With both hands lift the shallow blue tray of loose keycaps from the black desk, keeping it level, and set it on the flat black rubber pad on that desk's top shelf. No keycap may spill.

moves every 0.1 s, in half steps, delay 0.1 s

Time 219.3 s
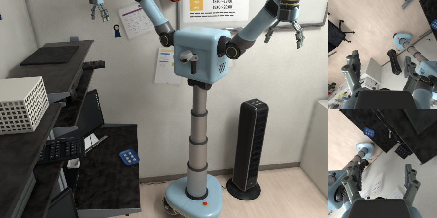C528 R399570686500600500422500562104e461536731 L616570517500600500422500562104e633542589

hold
R500502500 L500502500
R500508500e500510500 L500508500e500510500
R500518502e500520500 L500518502e500520500
R500526502e500530500 L500526502e500530500
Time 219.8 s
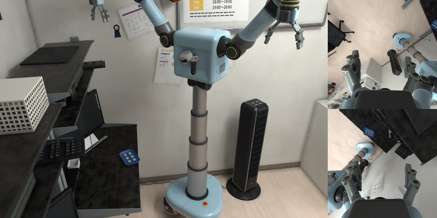C528 R399572686500600500422500562104e461537731 L615571517500600500422500562104e633543589

R500534500e500536500 L500534500e500536500
R500542500e500540502 L500542500e502542500
R500550500e499544506 L502552500e508544501
R500550500e499544506 L502548502e506544501
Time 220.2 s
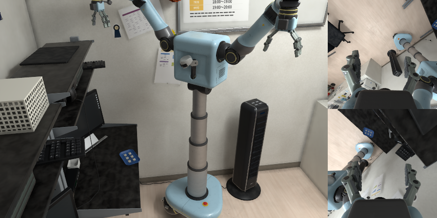C528 R399580686500600500422500562104e461544732 L615580517500600500422500562104e633550589

R502546502e498544502 L500544502e502542502
R502542502e500542500 L500540500e500542500
R500540500e500542500 L500542500e500542500
R500540500e500542500 L500542500e500542500
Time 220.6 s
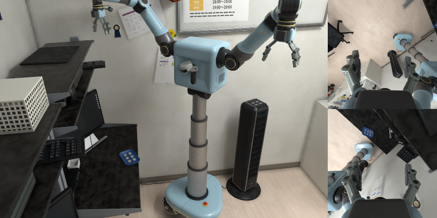C528 R399590686500600500422500562104e460554733 L616590517500600500422500562104e634559589

R500540500e500542498 L500540500e498542500
R500540500e500542500 L500540500e498542500
R500540502e500542498 L500540502e500542500
R500542502e500542500 L500542502e500542500
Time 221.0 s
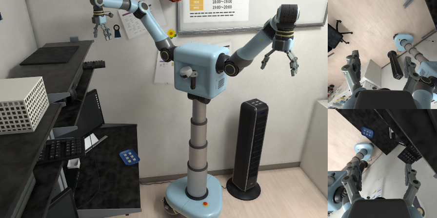C528 R399598686500600500422500562104e460563732 L615598517500600500422500562104e634569589

R500544500e500542500 L500544500e500542500
R502542500e500542500 L500540500e500542500
R502540500e500542500 L500540500e500542500
R500538500e500542498 L500540500e500542500
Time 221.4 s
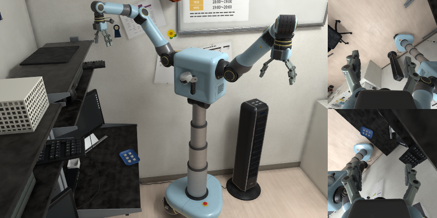C528 R399609686500600500422500562104e460572733 L615608517500600500422500562104e634578589

R500540502e500542498 L502540500e500542500
R500542500e500542500 L502540500e500542500
R500542500e500542500 L500540502e500542500
R500542500e500542500 L500542502e500542500
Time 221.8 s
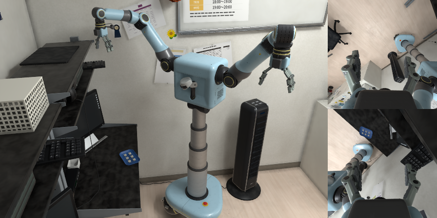C528 R399618686500600500422500562104e460581732 L616617517500600500422500562104e634587589

R500542502e500542500 L500544500e500542500
R500540502e500542500 L500542500e500542498
R500540500e500542500 L500540502e500542500
R500542500e500542500 L500540502e500542500
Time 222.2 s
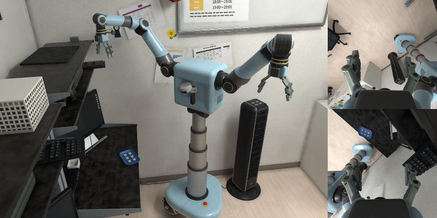C528 R399626686500600500422500562104e460590733 L615625517500600500422500562104e634596589

R500540502e500542500 L500540500e498542498
R502532502e501540496 L500532500e494540499
R502522500e501532494 L500522502e492532499
R500512500e501520496 L500514502e496520501
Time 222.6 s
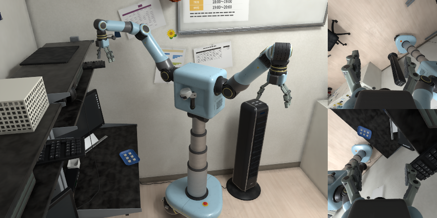C528 R399634686500600500422500562104e460599732 L615633517500600500422500562104e634605589

hold
R500502502
hold
hold
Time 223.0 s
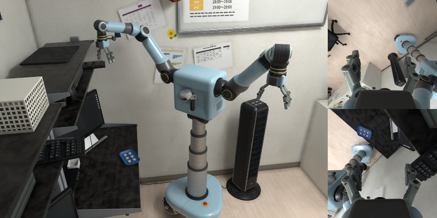C528 R399635686500600500422500562104e460602732 L615635517500600500422500562104e633607589

hold
R502518500498500498485 L492522501501500506489
R506538497497502496470 L482546503504502514478
R506556489497504494500 L471574506507502521500
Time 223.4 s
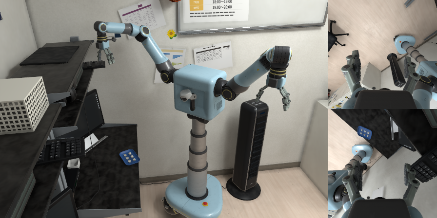C528 R399638686501600499422501563096e460602733 L614638518498600501422497562101e634608589

R509570478497504494469 L461592510510500527475
R510576472497504496500 L455600511510500529500
R512574472498504498482 L455600511511500531489
R514574472496502499500 L453600513513498530500
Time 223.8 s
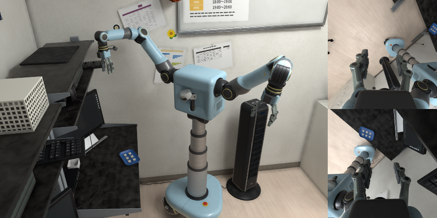C528 R401653681504600498424504565058e457606737 L606658519479597508424479562070e646618587

R518574471495502497476 L451598513512498528485
R518574473497504496500 L449596512512498528500
R519576477497506496500 L447596512512498528500
R521576479495504497500 L445594512512498528500
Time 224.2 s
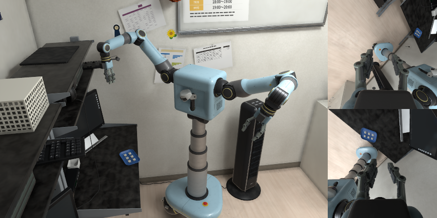C528 R405670675506600496426507567030e453610739 L595679522459590516431458558051e657636582

R522576483495504497500 L442592515512498528500
R522576487493504495500 L438590515510498527500
R521578489493504495500 L435588514510498527500
R521578491493504493500 L433584514510498527500
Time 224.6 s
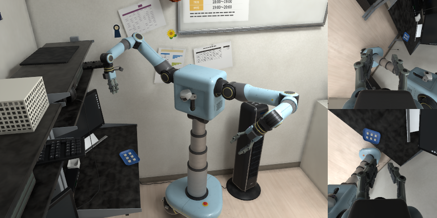C528 R410687671509599492429512569030e448617742 L582699525441578523440440553051e662663576

R519578493491504493500 L434584516510498527500
R518578495489504494500 L432582516510496525500
R515576494489506494500 L430582517510494525500
R509574493489506492500 L430580517510494525500
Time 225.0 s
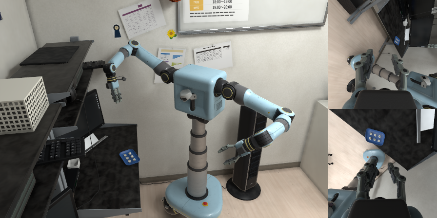C528 R414704670514598484432521570030e440631749 L567717529427563527453425546051e659687574

R505570491487504492500 L430580519510494523500
R503568491487504494500 L428578521510494523500
R500566490487506496500 L429578523510492523500
R498566486489506496500 L429578523511492521500
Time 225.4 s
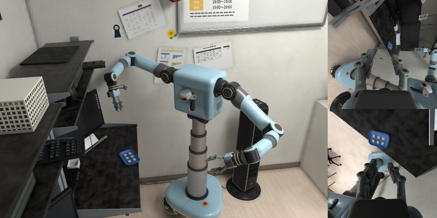C528 R415719668518595475436531570030e434654755 L551734533416546529466414539051e649714578

R498568484489506494500e499602506 L429576527511492519500
R498568484491508493500e504632501 L429576527509490519500
R499572482491508493500 L428574531509490517500
R501576482491508491500 L428572533510490515500
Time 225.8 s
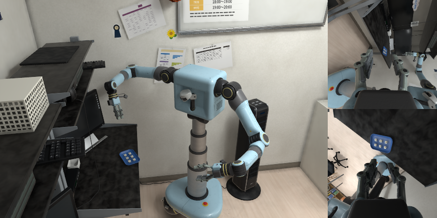C528 R415732665521592467441539570030e434680757 L537749537409532527476408531051e636734587

R503578479491508491500 L428572535510490515500
R507578481493508491500 L429572537510490515500
R509578482495508491500 L429570539510490513500
R510578486495508491500 L427566541510490511500
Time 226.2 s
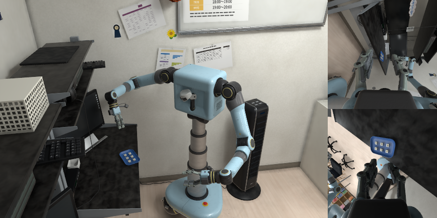C528 R415751660526588459449548571030e438703754 L519766546404517522487403521051e620747599

R513578490495508491500 L426564544510490511500
R512578498495510493500 L426562548509490509500
R511576506495510495500 L426560548509490509500
R506564513493508497500 L425556550509490507500
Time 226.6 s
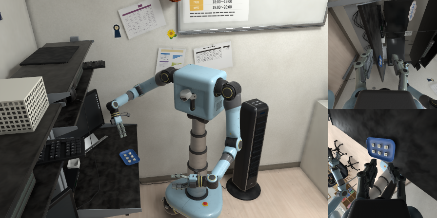C528 R418768659528584454457554572030e445718751 L502779556401507516494401513051e604754610

R502550514496506499500 L423554550509490507500
R500534512498506498500 L421554552511490504500
R500522510498504500500 L425552552510490502500
L436542544508490501500
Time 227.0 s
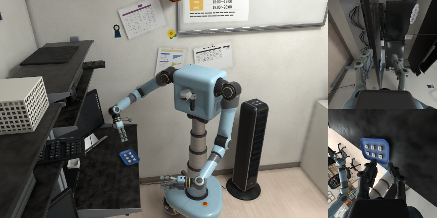C528 R418778661528582450461557572030e449721753 L487790565400501510499400506051e588756617

L448532534506492499500
L465524523504494499500
L478516515504496499500
L491508507
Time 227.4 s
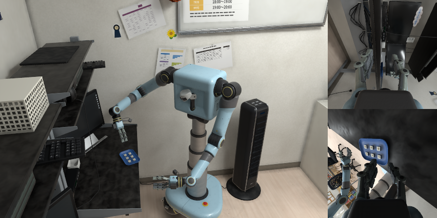C528 R418779662527582450461557572030e450721754 L475798574400499503501400501051e578754620

hold
R500500500
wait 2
L500498500
R502508500500500500486
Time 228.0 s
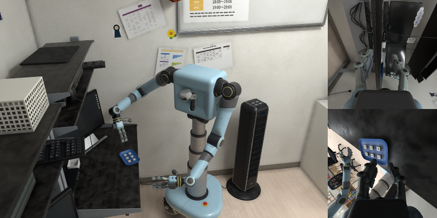C528 R418779662527582450461557572030e450721754 L474798574400500503500400500051e577754621

R501524496
R501538494
R502548490
R506546487
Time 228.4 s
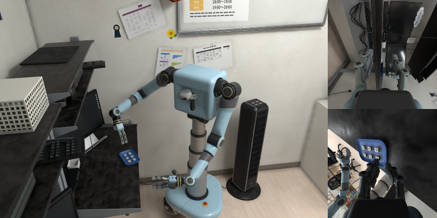C528 R418784661527582450461557572016e452726751 L474798574400500503500400500051e577754621

R508538487
R506526489500500500500
R505518491
R503510495
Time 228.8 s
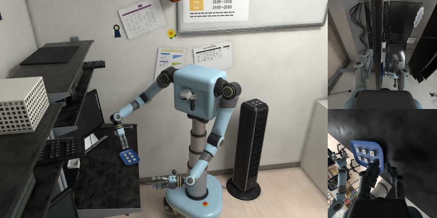C528 R420792659528582449461558572016e456733746 L474798574400500503500400500051e577754621

hold
hold
R500500500
hold
R502502498
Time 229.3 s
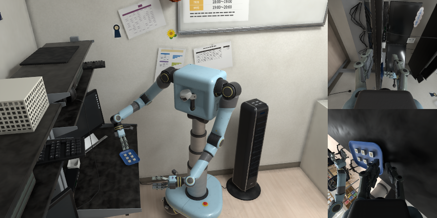C528 R420794658527582450461557572016e457734744 L474798574400500503500400500051e577754621

R503504495
R503508495
R503508495
R503508493
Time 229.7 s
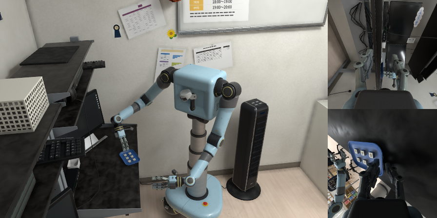C528 R420795657528582450461557572016e458736743 L474798574400500503500400500051e577754621

R503508493
R503508493
R503508495
R500498502
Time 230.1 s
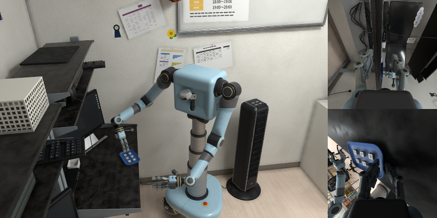C528 R421797656527582450461557572015e459737742 L474798574400500503500400500051e577754621

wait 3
R500500500
hold
hold
R502502500
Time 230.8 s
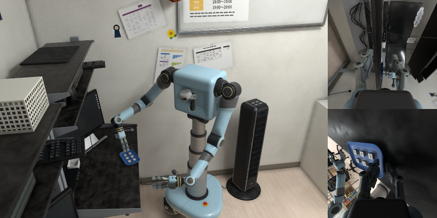C528 R421797656527582450461557572016e459737742 L474798574400500503500400500051e577754621

R502504498500500500484
R504504497
hold
R500500500
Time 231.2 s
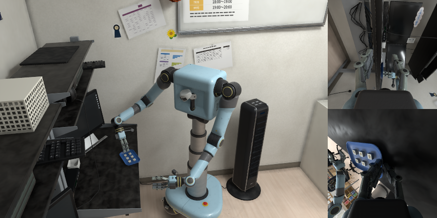C528 R421797656527582450461557572003e459738741 L474798574400500503500400500051e577754621

R500500500
hold
hold
R506500489500504500500
R512500474500508500500
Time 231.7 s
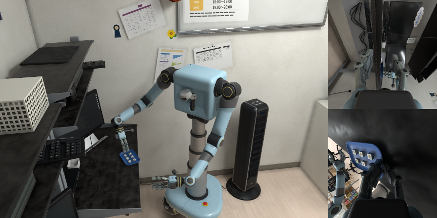C528 R421797655527582449462557572003e459738741 L474798574400500503500400500051e577754621

R520500459500510500500
R526500445500514500500
R532500432500518500500
R537500426498518500500
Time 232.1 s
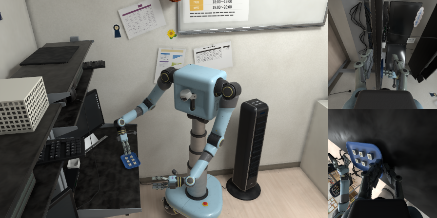C528 R425797647523582448467557575003e463742737 L474798574400500503500400500051e577754621

R539500421498518500500
R537500422500520500500
R536500420500520500500
R539500421498520500500
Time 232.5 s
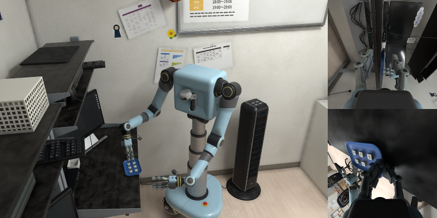C528 R434797629514582445480557580003e473751724 L474798574400500503500400500051e577754621

R539500421498520500500
R537500422500518500500
R537500422500518500500
R537500424498518500500
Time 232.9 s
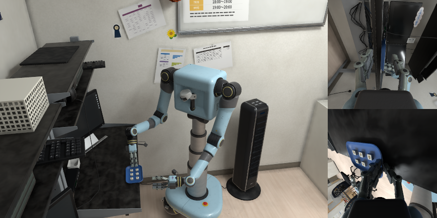C528 R442797612506582443491557582003e486756708 L474798574400500503500400500051e577754621

R532500432498516500500
R528500443500514500500
R520500459500510500500
R514500472498506500500
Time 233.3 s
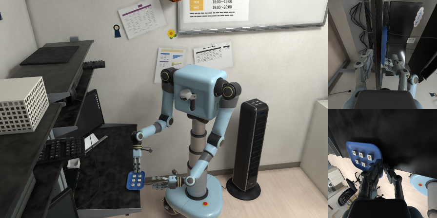C528 R448797598500582443501557582003e497756694 L474798574400500503500400500051e577754621

R508500487
hold
R500500500500500500500
hold
L498500500
R500500500498500500500 L486498500
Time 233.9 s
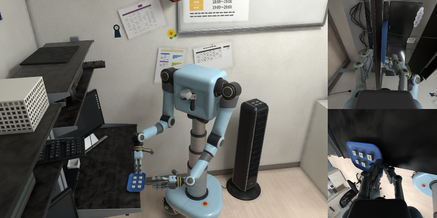C528 R449797595498582442502558582003e499755690 L474798574400500503500400500051e577754621

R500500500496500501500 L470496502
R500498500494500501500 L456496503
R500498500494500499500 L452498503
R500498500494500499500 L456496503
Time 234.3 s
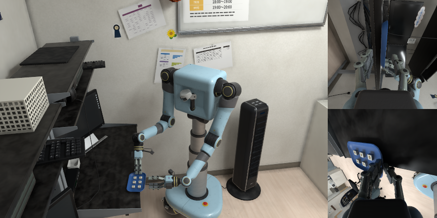C528 R449797595498580440502560580003e499756691 L467798574400499503501400500051e572752618

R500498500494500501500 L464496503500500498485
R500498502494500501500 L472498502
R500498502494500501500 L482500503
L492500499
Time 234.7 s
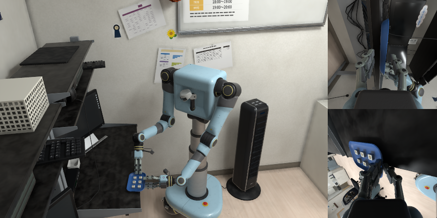C528 R449797595498578437502563578003e499756693 L460797575400500503500400500043e565748615

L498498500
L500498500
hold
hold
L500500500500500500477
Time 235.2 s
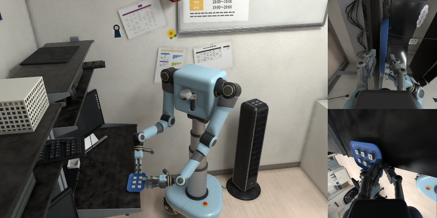C528 R449797595498577436502564577004e500756694 L459797575400500503500400500036e564748614

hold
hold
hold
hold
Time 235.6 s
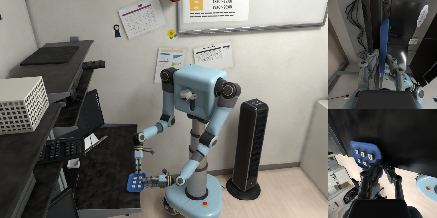C528 R449797595498577436502564577004e500756694 L459797575400500503500400500019e564748614

hold
L500498500500500500497
hold
hold
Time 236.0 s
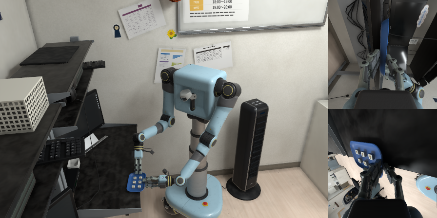C528 R449797595498577436502564577003e500756694 L459797575400500503500400500014e564748614

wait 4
L502496500
hold
hold
R500500500500500500500 L500498500500500502500
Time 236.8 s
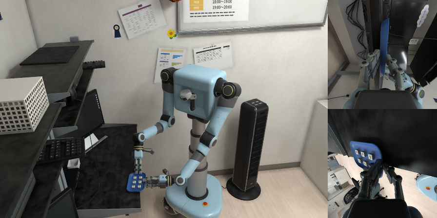C528 R449797595498577436502564577003e500756694 L459797575400501503499400500014e564748615

hold
hold
R500494500 L500492500e500496500
R500486500e498486500 L500484500e500486500
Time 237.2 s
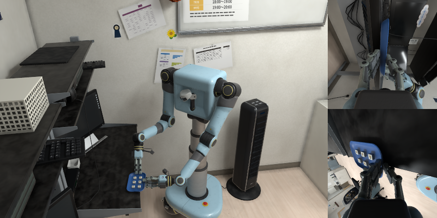C528 R449797595498577436502564577003e500756694 L459797575400500503500400500014e564748614

R500476500e498476500 L500474500e500474498
R500470502e498468502 L502466502e497464496
R500462502e498460502 L502460502e499458496
R500454502e500458500 L502452500e503458504
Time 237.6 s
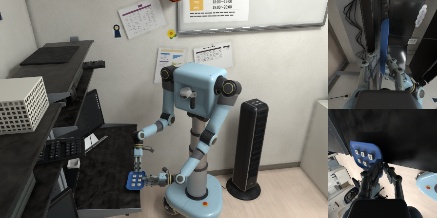C528 R449792595498577436502564577003e499752694 L459792575400500503500400500014e564743614

R500446500e500458500 L502444500e508464511
R500448500e500458500 L502446500e505462509
R500456502e500458500 L502454502e500458502
R500460502e500458502 L500458500e497456496
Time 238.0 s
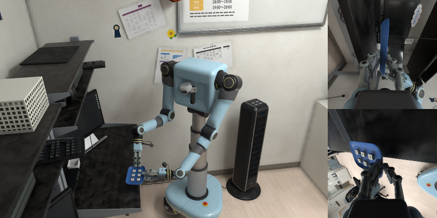C528 R449783595498577436502564577003e499742694 L459783575400500503500400500014e565735616

R500460500e500458502 L500458500e500456498
R500462500e500458500 L502458500e499456496
R502460502e500458500 L502458500e500456498
R500460502e500458502 L502458500e500456498
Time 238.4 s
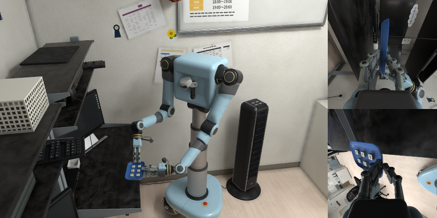C528 R449773595498577436502564577003e499733694 L459773575400501503499400500014e565725615

R500458502e500458500 L502456500e500458500
R500458500e498458500 L500456500e500458498
R500458500e500458500 L500456500e500460502
R500460502e500460500 L502458502e500460500
